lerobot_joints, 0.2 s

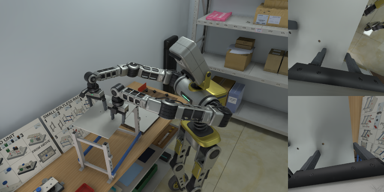R joints 108 28 -106 44 -70 98 -23, 581 -278 1145, -5 6 -100, 61 -79 -8, 106. L joints 109 -10 -99 49 -69 87 -83, 508 -103 1144, 8 -8 -99, -63 77 -11, 62. Torso joints 483. Base. Camera 744 843 1943, -33 -76 -55, -91 42 -3
{"right_j1.pos": 108.1, "right_j2.pos": 28.0, "right_j3.pos": -106.0, "right_j4.pos": 44.2, "right_j5.pos": -69.7, "right_j6.pos": 98.3, "right_j7.pos": -22.6, "right_grip.pos": 96, "left_j1.pos": 108.8, "left_j2.pos": -10.4, "left_j3.pos": -98.7, "left_j4.pos": 48.6, "left_j5.pos": -69.4, "left_j6.pos": 87.0, "left_j7.pos": -82.6, "left_grip.pos": 56, "t1.pos": 482.9, "forward.pos": 0.0, "left.pos": 0.0, "turn_left.pos": 0.0}

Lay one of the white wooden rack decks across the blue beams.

{"right_j1.pos": 108.0, "right_j2.pos": 27.9, "right_j3.pos": -105.5, "right_j4.pos": 44.7, "right_j5.pos": -68.6, "right_j6.pos": 98.7, "right_j7.pos": -22.9, "right_grip.pos": 94, "left_j1.pos": 108.9, "left_j2.pos": -10.5, "left_j3.pos": -98.4, "left_j4.pos": 48.9, "left_j5.pos": -69.6, "left_j6.pos": 85.5, "left_j7.pos": -81.9, "left_grip.pos": 54, "t1.pos": 483.0, "forward.pos": 0.0, "left.pos": 0.0, "turn_left.pos": 0.0}
